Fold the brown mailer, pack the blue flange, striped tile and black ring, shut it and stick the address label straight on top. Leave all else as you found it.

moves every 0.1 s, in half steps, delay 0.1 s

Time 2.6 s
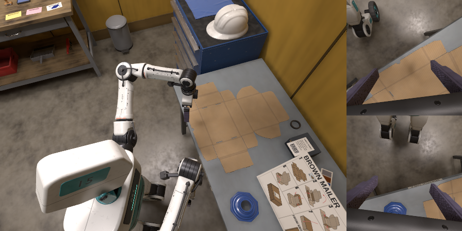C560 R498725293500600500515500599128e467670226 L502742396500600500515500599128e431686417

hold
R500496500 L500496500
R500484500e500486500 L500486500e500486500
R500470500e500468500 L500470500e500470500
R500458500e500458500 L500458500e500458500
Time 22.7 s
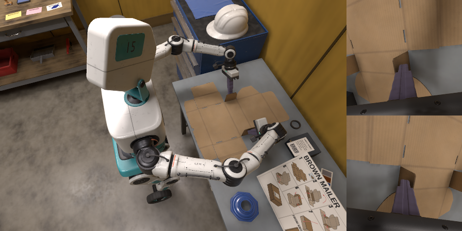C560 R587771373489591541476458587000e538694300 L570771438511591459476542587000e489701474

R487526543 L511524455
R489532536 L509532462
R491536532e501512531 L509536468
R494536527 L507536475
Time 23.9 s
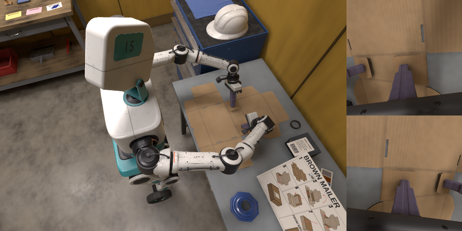C560 R583783388489591540476458588000e538701312 L574783423511591460476541588000e494707463

R500476494487500498500 L500476506510500502500
R506454476482500495500 L494452524520500504500
R511440458475500493500 L487438543527500506500
R515442436475500493500 L481442563525500507500e497444518
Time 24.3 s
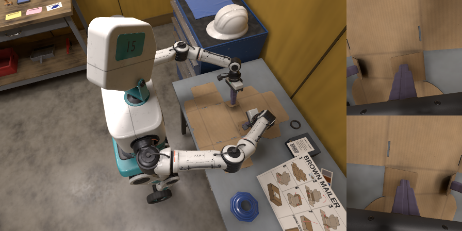C560 R584776385492595530475469592000e539695312 L573776426509595470475531592000e495703464

R516450419479500494500 L474452579519500507500e484452533
R514462405483500496500 L463462588517500507500e475464544
R505474403485500498500e491464444 L454474586515502505500e467474548
R492496400485500498500 L444496582514500504500e460486557
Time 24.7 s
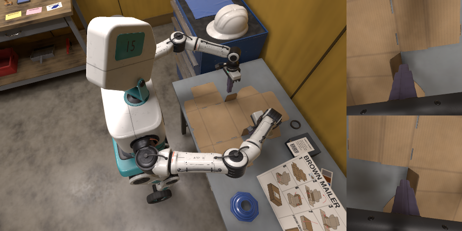C560 R587766367496599516474484595000e539685305 L566766443504599485474516595000e492692471

R482514404487500498500 L436514575511500504500e451492559
R476526404490500498500 L430524572510500505500
R475528402490500498500 L431528569510500505500
R473528403489500499500 L428530569510500505500
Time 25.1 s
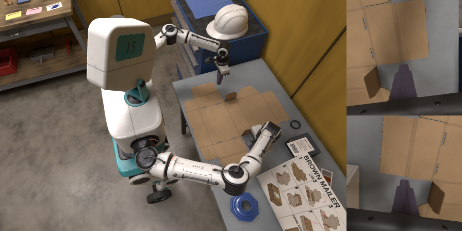C560 R584769348499600508474492596000e535681290 L554768458502600492474508596000e481690484

R472530408489500499500 L429532568508500503500
R470538415493500498500e474500443 L430538559507500502500
R466548426496500498500e475506450 L432546547504500502500
R469552450 L449552527
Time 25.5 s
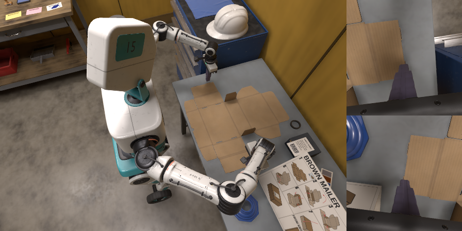C560 R578776328500600501474499596000e530682276 L538776472501600499474501596000e468692494

R476552476499500501500 L467554508501500501500e481512509
R485534498 L486534493
R492512512 L500512484
R495502518 L505502482
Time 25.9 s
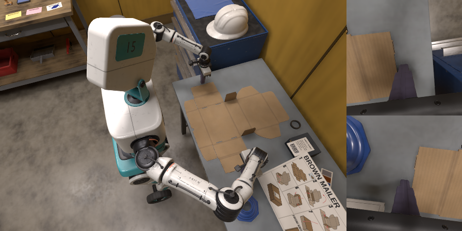C560 R572786322500600500474500596000e528684271 L530786474500600500473500596000e462694497

R496498517 L505498485
R496490514 L503488492
R499478511 L503476492
R498466513 L504466489
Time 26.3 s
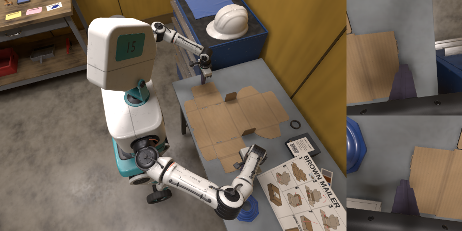C560 R572784324500600499474501596000e528684273 L531784473500600501473499596000e464694496

R496460514 L505462485
R494456521 L506456479
R494452527 L507450472
R491450535 L509450465
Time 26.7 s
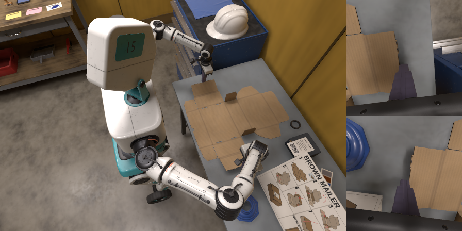C560 R571776326500600499474502597000e528681272 L531776471500600501473498596000e463692496

R489454542 L512456460
R487460546 L513462454
R489468545 L513468454
R493482528 L509482471e512484492
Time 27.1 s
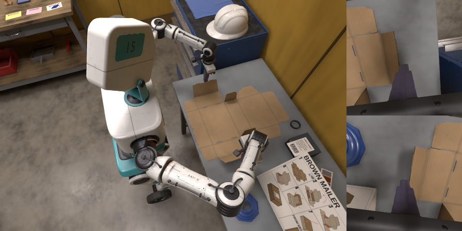C560 R569766333500600499474501596000e528677274 L534766463500600501473499596000e466688495

R498494513 Le503488497
Re501494504 L502500496
R500500503
L500500497
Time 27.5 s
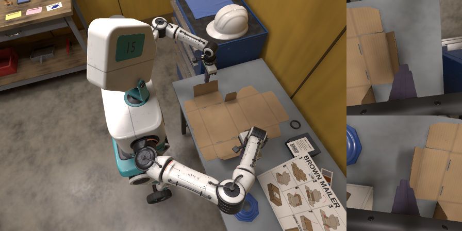C560 R569765336500600499474501596000e529676276 L534765461500600500473499596000e468686493

hold
R499504496 L496502504
R495514461 L477514531
R488524426 L452524558
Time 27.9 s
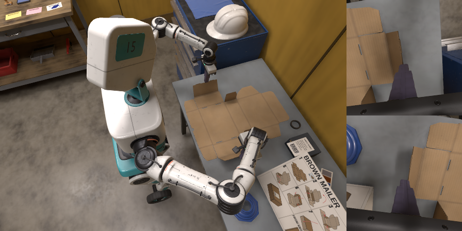C560 R568765335500600500474500596000e529676276 L533765461500600500474500596000e468686494

R468528419 L433528554
R446528433 L420528530
R425526460e455512443 L414526496
R410524483e463514458 L414524469
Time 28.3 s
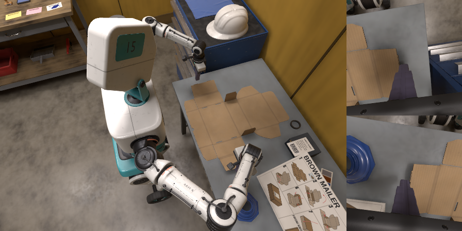C560 R560771319500600500474500596000e520680262 L518771470500600500473500596000e453689501

R408524504e474522470 L421524450
R414528520 L433528439
R433532545 L465532427
R455538567 L496538420
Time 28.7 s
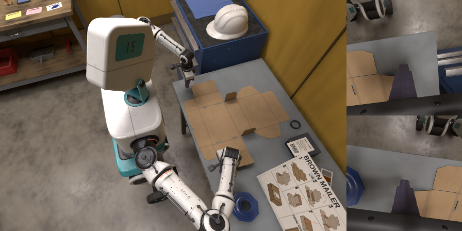C560 R541777321501600500474500597000e514683255 L503777459501600500473500596000e444691503

R473540566 L511542431
R483538553 L512538447
R489524536 L507524462
R491510526 L506508473
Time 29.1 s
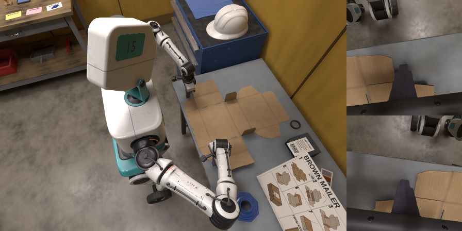C560 R535785334500600499474501596000e524686266 L504785445500600500474499596000e456695499

R496500520 L505500482e516494494
R498500513 L505498488
R498492507 L503490492
R497480505e499484499 L502480493
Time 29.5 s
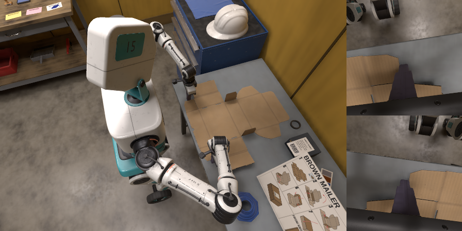C560 R534785337500600499474501597000e527687270 L505785442500600501473499596000e461695497

R497468508 L502470490
R498462513 L504462486
R496458520 L506456479
R496460520 L506460479
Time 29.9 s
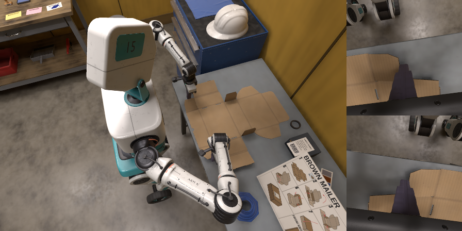C560 R534780338500600499474501597000e527683270 L505780441500600501473499596000e461693497

R502486496 L498486504
R509518471 L492520531
R506546473 L493546528
R501558492 L498558507
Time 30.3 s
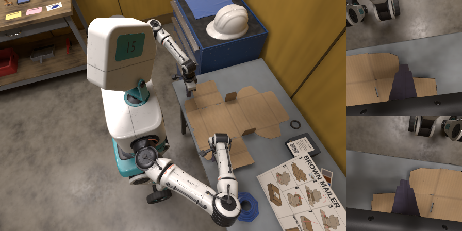C560 R534778336500600500474500597000e525683267 L505778443500600500473500596000e459692498

R499540508506500500500 L503540492494500500500
R498512515513500502500 L507512483486500496500
R495490518524500506500e475496466 L504490480478500493500
R493476517532500509500e459500451 L503476482468500491500
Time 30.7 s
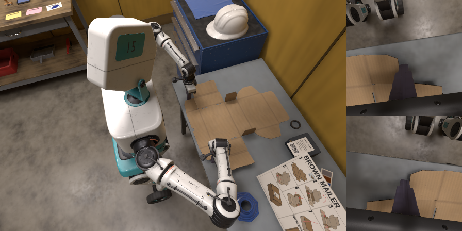C560 R534785338498600506474494596000e525687266 L506785441501600494473507596000e457696499

R493468525536500511500e452506446 L504468475464500489500e438492520
R490464531538500509500e457508455 L508464469464500489500e445494516
R489464539535500509500 L511464461467500489500e464496508
R487466546528500507500 L511468455471500491500
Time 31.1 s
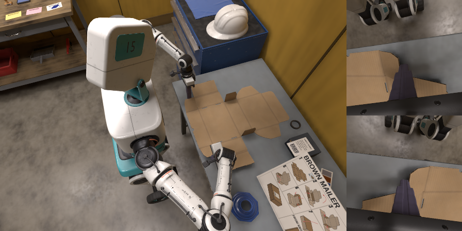C560 R533779341492596528475471592000e515687256 L506779438507596472474529592000e445695503

R489472547517500504500 L513472454483500496500
R489474547 L511474453
R487482549 L513480451
R487488549 L513488451
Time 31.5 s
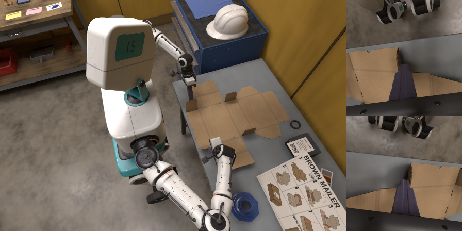C560 R530772352489591541476458587000e515687256 L509772427511591460476542588000e445695503

R487498549 L513498451
R487506549 L513506451
R487516546 L513516454
R487524543 L511524455e544512480
